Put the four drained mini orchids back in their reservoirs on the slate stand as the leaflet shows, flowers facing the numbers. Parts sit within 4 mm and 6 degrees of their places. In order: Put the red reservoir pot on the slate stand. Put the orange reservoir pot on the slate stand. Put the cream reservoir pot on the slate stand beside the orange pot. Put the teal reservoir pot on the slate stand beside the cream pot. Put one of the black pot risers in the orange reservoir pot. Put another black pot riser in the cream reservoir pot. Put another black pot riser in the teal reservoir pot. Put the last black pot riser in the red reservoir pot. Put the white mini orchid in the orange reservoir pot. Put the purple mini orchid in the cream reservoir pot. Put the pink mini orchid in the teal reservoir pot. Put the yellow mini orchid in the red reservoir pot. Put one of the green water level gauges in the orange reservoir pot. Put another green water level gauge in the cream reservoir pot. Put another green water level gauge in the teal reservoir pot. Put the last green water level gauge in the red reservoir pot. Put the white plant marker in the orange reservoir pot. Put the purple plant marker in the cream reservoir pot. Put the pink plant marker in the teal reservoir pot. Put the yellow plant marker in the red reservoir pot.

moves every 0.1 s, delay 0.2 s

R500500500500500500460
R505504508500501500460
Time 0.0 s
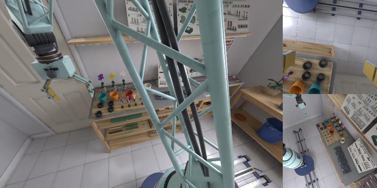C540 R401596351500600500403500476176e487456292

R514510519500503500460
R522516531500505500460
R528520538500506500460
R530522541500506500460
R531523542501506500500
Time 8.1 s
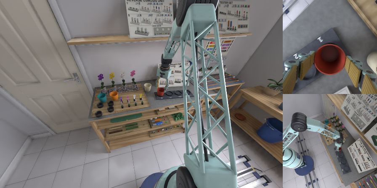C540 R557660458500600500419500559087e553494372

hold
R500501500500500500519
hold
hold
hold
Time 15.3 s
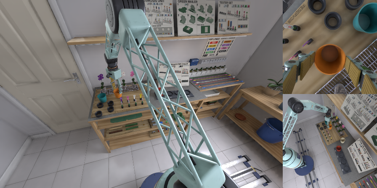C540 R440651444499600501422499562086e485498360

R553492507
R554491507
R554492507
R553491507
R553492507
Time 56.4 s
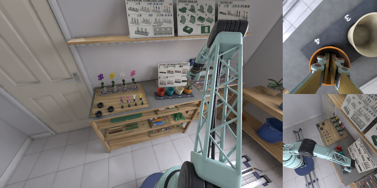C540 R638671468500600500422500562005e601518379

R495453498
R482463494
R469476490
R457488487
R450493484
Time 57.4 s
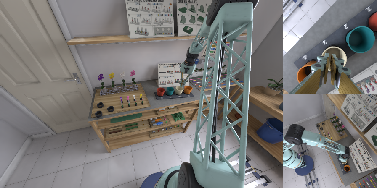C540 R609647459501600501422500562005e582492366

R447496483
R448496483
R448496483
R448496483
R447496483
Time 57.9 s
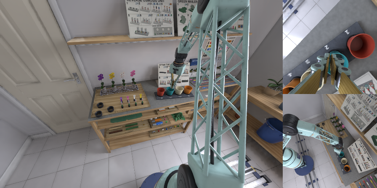C540 R578644449502600501422500562005e562481359

R447495483
R447496483
R447496483
R447496484
R447496483
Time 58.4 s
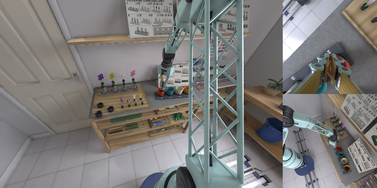C540 R550642439502600501422501562005e546475353

R447496483
R447496483
R447496483
R448496484
R448496484
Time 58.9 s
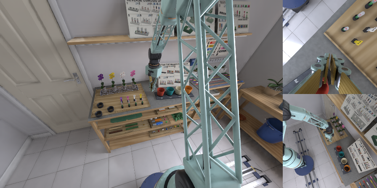C540 R524640431502600501422501562005e534471348

R447498483
R446499483
R447502484
R447503483
R447506483
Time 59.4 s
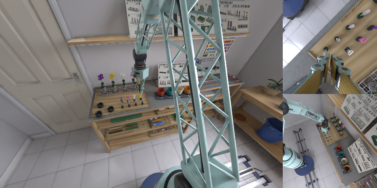C540 R496638422502600501422501562005e519470342

R448509484
R448512484
R448514484
R448516484
R450518485
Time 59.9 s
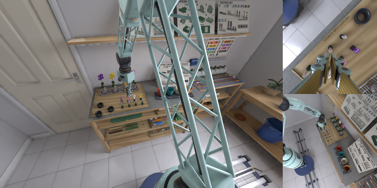C540 R465643412502600500422501562005e499473339

R451521485
R451523486
R452524486
R455523487
R465519489
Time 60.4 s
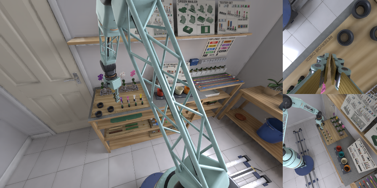C540 R441652405502600500422501562005e485480340

R474514493
R486508496
hold
hold
hold
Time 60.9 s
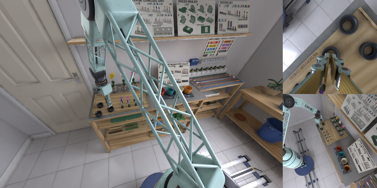C540 R424661400502600500422501562005e473487340

R501513502
R501525502
R501531503
R501525502500500501500
R500515501
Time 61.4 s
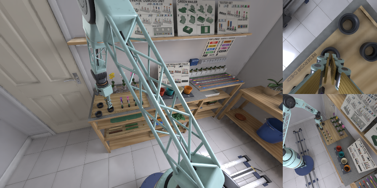C540 R424666400500600500422500562005e472490342

hold
hold
hold
R500500500500500500511
hold
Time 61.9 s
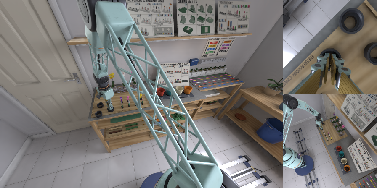C540 R424673401500600500422500562005e470494345

hold
hold
R500500500
R500493500
R500486500
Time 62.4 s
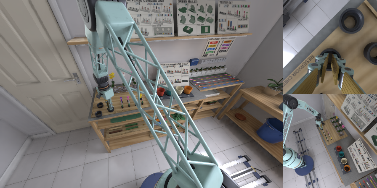C540 R424673401500600500422500562014e470494345

R500483500
R500486500
R500492500
hold
hold
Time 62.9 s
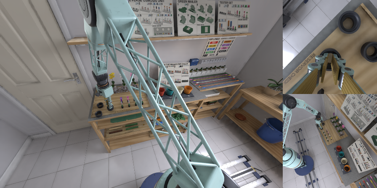C540 R424666401499600500422499562014e472490343

hold
hold
hold
R507487505
R515474510
R524464515
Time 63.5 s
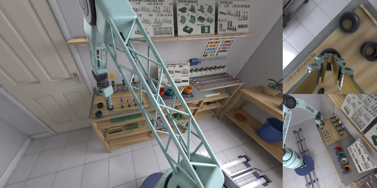C540 R425666401500600500422500562014e473489342

R530465519
R537469523
R542474524
R545484525
R547490525
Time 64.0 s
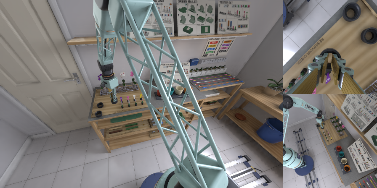C540 R438649409499600500422499562014e486481341

R547497525
R548500525
R549502525
R549501525
R548501525
